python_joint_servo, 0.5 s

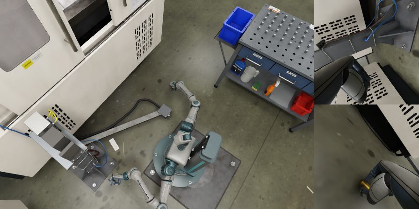R joints 162 104 6 56 -75 -43 -17, 415 -745 15, -6 -15 -99, 96 -27 -2, 0, tips 16 32 121, 16 61 122, 7 32 72, -8 28 65, -17 31 57. L joints 110 111 89 139 5 91 144, 431 505 372, 18 91 -37, -98 19 0, 0, tips 21 -45 80, 18 -50 119, 6 -37 89, -9 -31 78, -20 -32 71. Torso joints 28. Camera 126 462 2066, 15 -40 -90, -90 -44 4
right.servo_j([2.836, 1.811, 0.109, 0.979, -1.316, -0.743, -0.302])
right.gripper.move(0.000)
right.move_thumb(0.016, 0.032, 0.121)
right.move_index(0.016, 0.061, 0.122)
right.move_middle(0.007, 0.032, 0.072)
right.move_ring(-0.008, 0.028, 0.065)
right.move_little(-0.017, 0.031, 0.057)
left.servo_j([1.918, 1.934, 1.553, 2.425, 0.088, 1.585, 2.510])
left.gripper.move(0.000)
left.move_thumb(0.021, -0.045, 0.080)
left.move_index(0.018, -0.050, 0.119)
left.move_middle(0.006, -0.037, 0.089)
left.move_ring(-0.009, -0.031, 0.078)
left.move_little(-0.020, -0.032, 0.071)
torso.move(0.028)

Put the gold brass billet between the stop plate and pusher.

right.servo_j([2.456, 1.802, 0.535, 1.146, -1.398, -0.818, -0.143])
right.move_thumb(0.017, 0.041, 0.118)
right.move_index(0.017, 0.053, 0.120)
right.move_middle(0.007, 0.033, 0.071)
right.move_ring(-0.008, 0.029, 0.063)
left.move_thumb(0.022, -0.045, 0.080)
left.move_middle(0.006, -0.036, 0.087)
left.move_ring(-0.008, -0.031, 0.078)
left.move_little(-0.019, -0.032, 0.071)
